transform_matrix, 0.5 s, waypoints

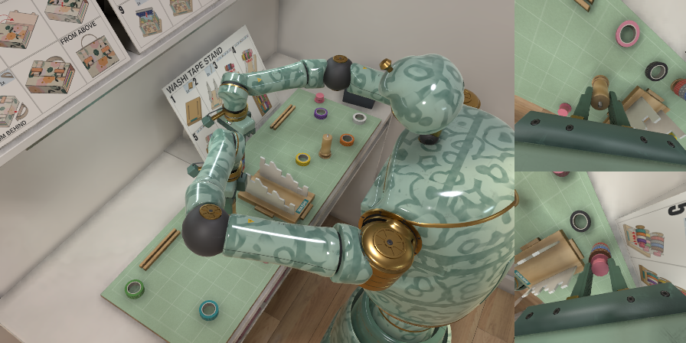R 600 -42 114, 0 0 -100, 97 -24 0, 28. L 499 141 104, 0 0 -100, 35 -94 -1, 28. Base. Camera 36 753 1048, 36 -58 -73, -85 -53 0
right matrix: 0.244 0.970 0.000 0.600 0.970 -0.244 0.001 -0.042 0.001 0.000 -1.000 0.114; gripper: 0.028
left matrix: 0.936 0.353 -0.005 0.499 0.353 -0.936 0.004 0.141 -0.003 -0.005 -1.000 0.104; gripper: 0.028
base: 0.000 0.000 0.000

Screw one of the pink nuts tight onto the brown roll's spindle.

right matrix: 0.594 0.805 -0.002 0.601 0.805 -0.594 0.002 -0.042 0.001 -0.003 -1.000 0.112; gripper: 0.000
left matrix: 0.936 0.351 -0.006 0.499 0.351 -0.936 0.004 0.141 -0.004 -0.006 -1.000 0.104; gripper: 0.000
